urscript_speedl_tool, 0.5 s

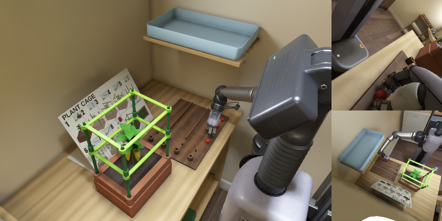R 243 873 860, 0 100 0, -46 0 -89, 11, tips 13 28 104, 21 53 105, 5 52 105, -8 34 50. Base. Camera 1657, 1 65 76, 100 -1 0

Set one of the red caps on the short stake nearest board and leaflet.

speedl(in_tool([-0.010, 0.049, -0.095, 0.00, 0.00, 0.14]), a=5)
rq_move(255)
set_thumb([0.000, 0.000, 0.000])
set_index([0.000, 0.000, 0.000])
set_middle([0.000, 0.000, 0.000])
set_ring([0.000, 0.002, -0.002])
set_base([0.000, 0.000, 0.000])
